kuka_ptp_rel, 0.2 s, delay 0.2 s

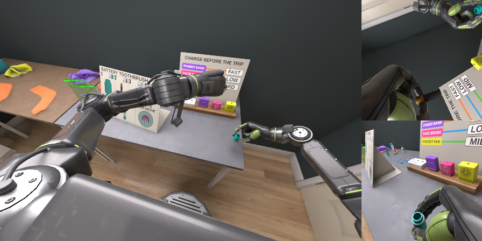R joints 33 50 -42 86 113 -57 -10, 460 -168 102, -38 67 -64, 86 50 1, 18, tips 15 29 124, 23 61 126, 7 63 126, -10 43 56, -22 42 51. L joints 66 33 -60 131 25 -66 -23, 496 12 356, 94 3 -35, -4 100 -3, 3, tips 17 -33 107, 18 -58 108, 6 -44 68, -10 -41 60, -22 -40 55. Torso joints 457. Base. Camera 96 19 619, 59 17 -79, 27 -96 0

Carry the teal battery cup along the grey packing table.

R: PTP_REL {A1 1.20, A2 -6.19, A3 -2.65, A4 -3.94, A5 -2.55, A6 -1.56, A7 -2.71}
R: GRIP(3.3)
L: PTP_REL {A1 -5.88, A2 -2.61, A3 -4.89, A4 -0.20, A5 -9.82, A6 1.69, A7 1.32}
L: GRIP(0.0)
